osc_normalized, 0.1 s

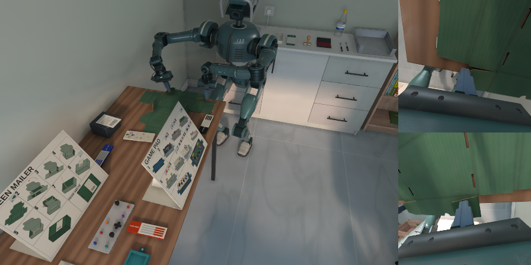R 453 -263 28, -9 30 -95, 27 -91 -32, 0. L 378 -19 12, 0 0 -100, 28 -96 0, 0. Base. Camera 1617 729 1048, -61 -40 -68, -54 84 -1

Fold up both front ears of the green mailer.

[0.001, 0.004, -0.031, 0.022, 0.004, 0.000, 1.00, 0.006, -0.019, 0.047, -0.074, -0.023, 0.000, 1.00, 0.000, 0.000, 0.000]
